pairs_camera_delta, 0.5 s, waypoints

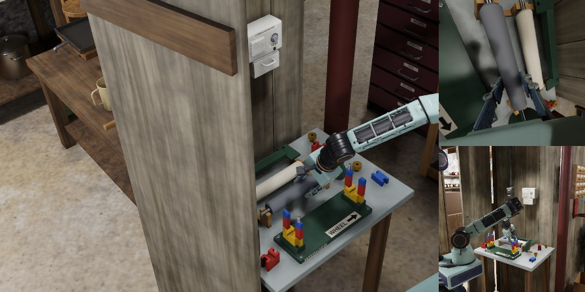R 272 127 1787, -22 43 87, -57 -79 25, 43. Base. Camera 2114, -8 -75 -65

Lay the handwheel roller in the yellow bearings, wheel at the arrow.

position x=-4 y=-40 z=-35 grip=-10 | base forward=+0 left=+0 turn_left=+0.0
